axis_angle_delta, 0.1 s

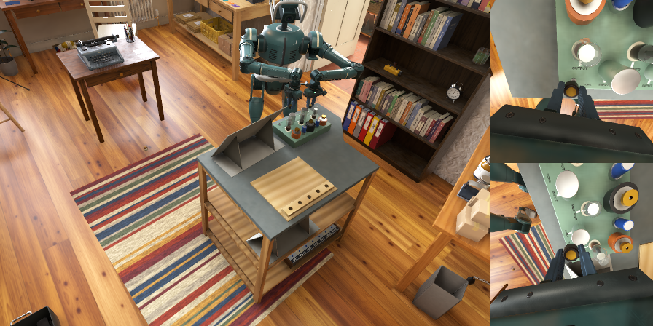R 487 30 174, -1 0 -100, 84 55 -1, 27. L 375 180 108, 0 1 -100, 41 -91 -1, 27. Base. Camera 2102 -346 1282, -71 5 -70, 2 100 5

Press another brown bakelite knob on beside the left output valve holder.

right position: 0.0 0.0 0.0; gripper: 1.8
left position: 0.0 0.0 0.0; gripper: 1.8
base: 0.0 0.0 0.0
